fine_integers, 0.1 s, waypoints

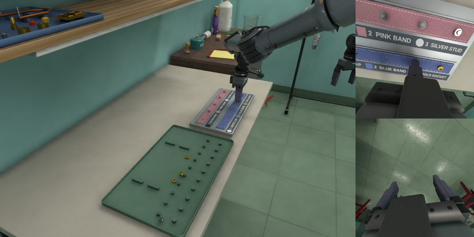R 528 -268 75, 0 0 -100, 0 -100 0, 94. L 551 292 38, 0 0 -100, 77 -64 0, 0. Base. Camera -503 835 627, 83 -19 -52, -23 -97 -1
52766,-26762,7511,-31412,-1,-5,9400,55102,29210,3750,28392,13364,3,0,0,0,0

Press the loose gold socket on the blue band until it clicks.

52718,-26872,7633,-31416,0,0,9400,53990,30186,4650,28382,13446,136,35,-4,-22,4
